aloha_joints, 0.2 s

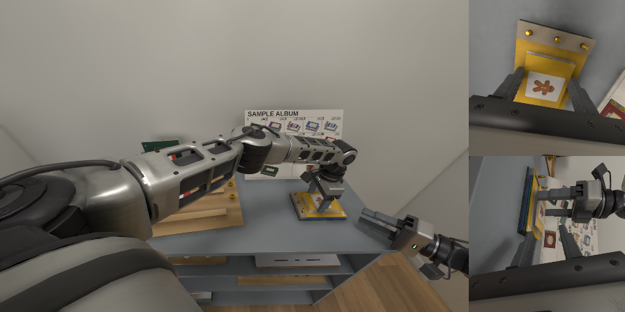R joints 71 23 -124 37 27 70 134, 570 -99 68, 12 98 -18, -14 19 97, 40. L joints 80 -1 -99 38 91 -77 -12, 570 39 42, -1 1 -100, 78 63 0, 73. Torso joints 472. Base. Camera 109 53 509, 63 49 -60, 62 -79 0
[1.391, -0.011, -1.736, 0.662, 1.588, -1.337, -0.207, 0.67, 1.245, 0.406, -2.163, 0.639, 0.478, 1.225, 2.334, 0.37, 0.472, 0.000, 0.000, 0.000]

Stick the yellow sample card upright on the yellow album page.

[1.373, -0.026, -1.736, 0.627, 1.580, -1.325, -0.224, 0.63, 1.245, 0.406, -2.163, 0.639, 0.478, 1.225, 2.334, 0.37, 0.472, 0.000, 0.000, 0.000]
